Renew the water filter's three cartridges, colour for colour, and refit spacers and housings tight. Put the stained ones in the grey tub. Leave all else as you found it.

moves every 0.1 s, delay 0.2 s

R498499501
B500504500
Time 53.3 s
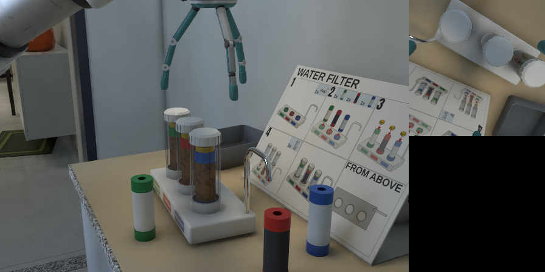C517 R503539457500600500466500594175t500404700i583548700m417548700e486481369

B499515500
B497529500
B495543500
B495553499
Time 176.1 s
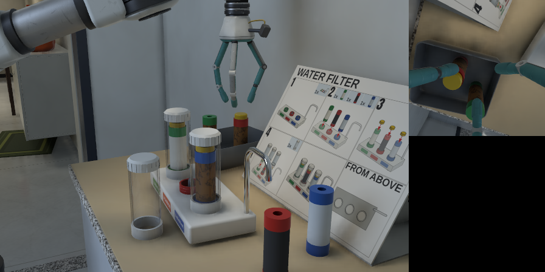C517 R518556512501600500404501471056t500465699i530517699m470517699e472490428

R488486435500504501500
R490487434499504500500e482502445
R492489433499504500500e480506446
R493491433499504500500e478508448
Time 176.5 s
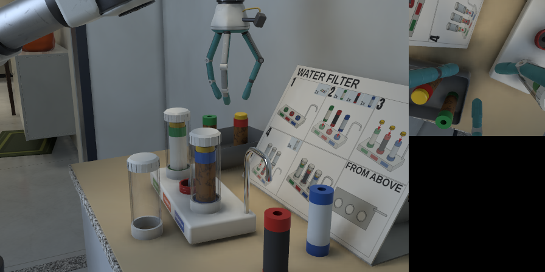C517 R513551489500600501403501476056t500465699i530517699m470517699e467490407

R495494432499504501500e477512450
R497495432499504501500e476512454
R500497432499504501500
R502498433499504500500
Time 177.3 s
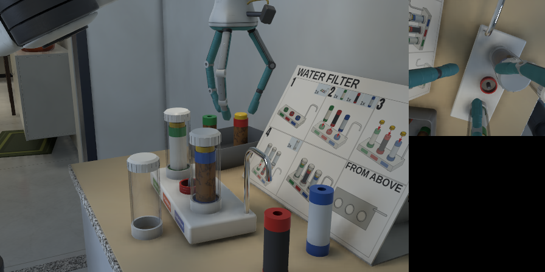C517 R513548440500600501401500485056t500465699i530517699m470517699e450500375

R512512435499503500500e480515478
R513515436499503500500
R515521439499503500500
R517527443499503500500
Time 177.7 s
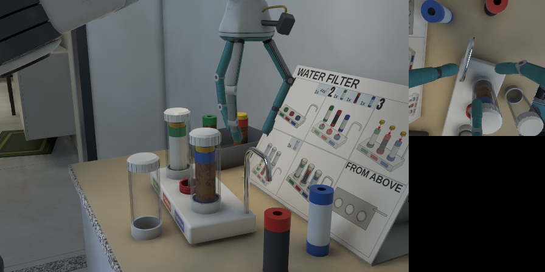C517 R517552417500600501401500490056t500465699i530517699m470517699e443506366

R515533454
R511535466499502499500
R506530481
R503521491
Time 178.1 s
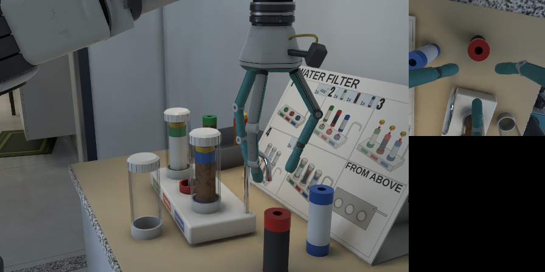C517 R523562397499600500400499493056t500465699i530517699m470517699e440511363

R500511498
hold
hold
hold
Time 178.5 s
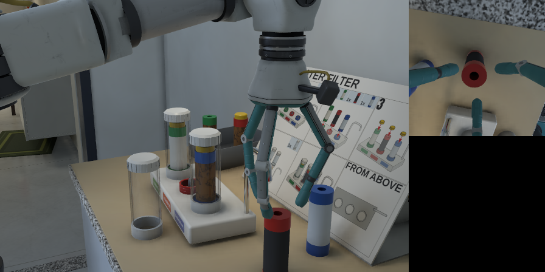C517 R524570393500600500400500494056t500465699i530517699m470517699e439513362

R500504502t500502500i498499500m502499500
R502509503t500504500i496498500m503498500
R502512503i496498500m503498500
R501511502t500504500i496498500m503498500
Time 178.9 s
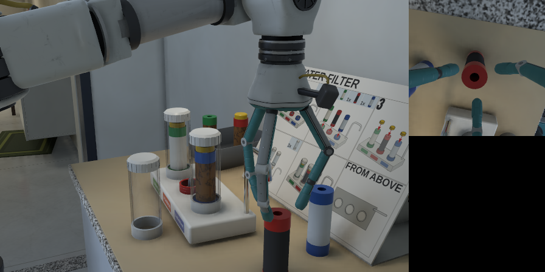C517 R525572394500600500400500494053t500467699i529516699m472516699e439514362

R499508501t500504500i496498500m503498500
R499504501i496498500m503498500
R499502501t500504500i496498500m503498500
Ri496498500m503498500
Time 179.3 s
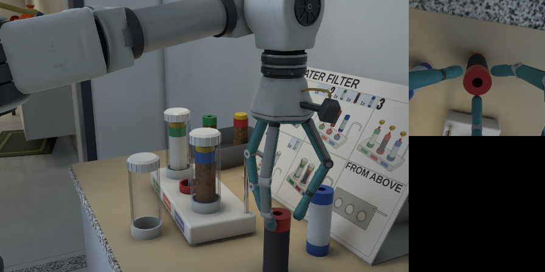C517 R525575394500600500400500494042t500472699i523514699m476514699e439515362

R498500501t500503500i496498500m503498500
R498500501t500504500i501500500m503498500
Rt500499500i499499500m501500500
R499497501t500506498i489493496m510495497
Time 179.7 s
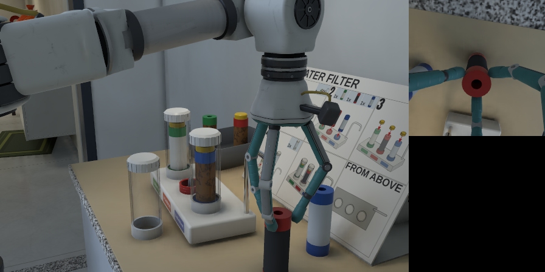C517 R525576394500600500400500494037t500476699i521512700m478512699e439515362

R499490500t500513496i478488493m518489494
R498481501i481490494e501493503
R495465502e501489503
R491451504500499500500t500513496m518491494
